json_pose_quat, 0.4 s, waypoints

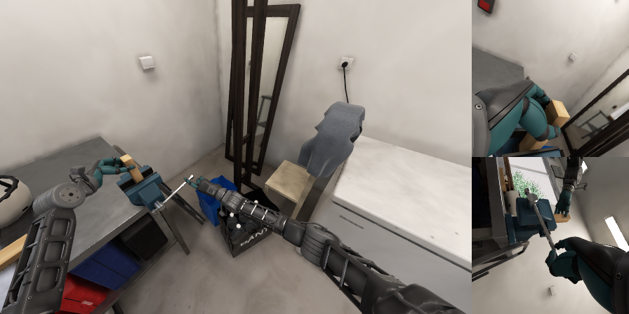R 768 -185 942, 96 -2 -29, 22 71 67, 0, tips 33 78 95, 25 120 117, 5 40 64, -10 37 59. L 830 52 1138, 26 -87 -43, -96 -28 0, 35, tips 15 -22 124, 21 -71 125, 4 -72 125, -13 -72 121. Base. Camera 230 -47 1561, 62 -42 -66, -56 -83 0
{"right": {"position": [0.768, -0.185, 0.942], "rotation": [0.555, 0.313, 0.738, 0.222], "gripper": 0.000, "thumb": [0.033, 0.078, 0.095], "index": [0.025, 0.120, 0.117], "middle": [0.005, 0.040, 0.064], "ring": [-0.010, 0.037, 0.059]}, "left": {"position": [0.830, 0.052, 1.138], "rotation": [0.319, 0.677, -0.507, 0.428], "gripper": 0.035, "thumb": [0.015, -0.022, 0.124], "index": [0.021, -0.071, 0.125], "middle": [0.004, -0.072, 0.125], "ring": [-0.013, -0.072, 0.121]}, "base": [0.000, 0.000, 0.000]}

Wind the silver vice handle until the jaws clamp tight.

{"right": {"position": [0.765, -0.186, 0.910], "rotation": [0.554, 0.307, 0.748, 0.198], "thumb": [0.033, 0.079, 0.094], "index": [0.034, 0.090, 0.126], "middle": [0.005, 0.040, 0.065]}, "left": {"position": [0.828, 0.050, 1.139], "rotation": [0.320, 0.676, -0.508, 0.427], "gripper": 0.051, "thumb": [0.015, -0.010, 0.124], "index": [0.021, -0.083, 0.126], "middle": [0.003, -0.083, 0.125], "ring": [-0.013, -0.083, 0.121]}}
